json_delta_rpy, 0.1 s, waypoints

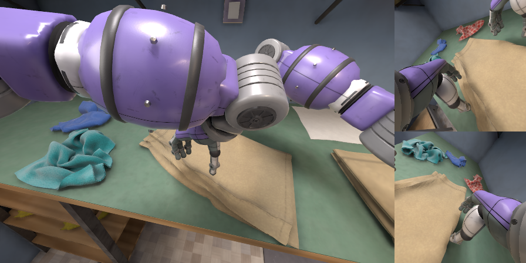R 670 -168 88, 0 0 -100, 62 78 -1, 69, tips 15 5 125, 21 89 126, 4 89 126, -13 89 122. L 480 -52 87, 0 -1 -100, -79 -61 0, 70, tips 15 -4 125, 21 -89 126, 4 -89 126, -13 -90 121. Base. Head -8 35. Camera 217 -12 354, 81 -11 -57, -14 -99 0

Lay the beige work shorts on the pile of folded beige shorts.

{"right": {"position": {"x": -1.9, "y": 0.7, "z": -9.1}, "thumb": {"thumb_x": 0.0, "thumb_y": 1.0, "thumb_z": 0.0}, "index": {"index_x": 0.0, "index_y": -0.2, "index_z": 0.0}, "middle": {"middle_x": 0.0, "middle_y": 0.2, "middle_z": 0.0}, "ring": {"ring_x": 0.1, "ring_y": -0.7, "ring_z": 0.0}}, "left": {"position": {"x": 5.8, "y": -2.4, "z": -9.0}, "thumb": {"thumb_x": 0.0, "thumb_y": 0.1, "thumb_z": 0.0}, "index": {"index_x": 0.0, "index_y": -0.2, "index_z": 0.0}, "middle": {"middle_x": 0.0, "middle_y": -0.2, "middle_z": 0.0}, "ring": {"ring_x": 0.0, "ring_y": -0.2, "ring_z": 0.0}}, "base": {"forward": 0.0, "left": 0.2, "turn_left": 0.0}, "head": {"pan": -0.1, "tilt": 0.7}}
